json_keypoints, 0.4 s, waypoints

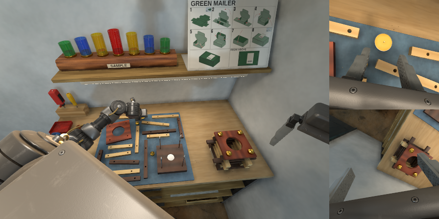R 404 -157 468, 0 0 -100, 19 98 0, 110. L 551 497 70, 47 23 -85, 57 -82 9, 48. Base. Head 32 46. Camera 119 42 762, 59 37 -72, 53 -85 0
{"right": {"points": [403.7, -156.9, 588.0, 391.1, -220.5, 467.9, 416.4, -92.9, 468.1]}, "left": {"points": [494.3, 468.7, 171.8, 570.6, 468.9, 73.1, 531.7, 524.7, 66.7]}, "base": [0.0, 0.0, 0.000], "head": [0.555, 0.800]}

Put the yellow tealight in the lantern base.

{"right": {"points": [403.7, -156.6, 588.0, 391.1, -220.2, 467.9, 416.4, -92.7, 468.1]}, "left": {"points": [572.6, 511.2, 163.9, 601.5, 488.1, 44.8, 561.0, 543.0, 43.8]}}
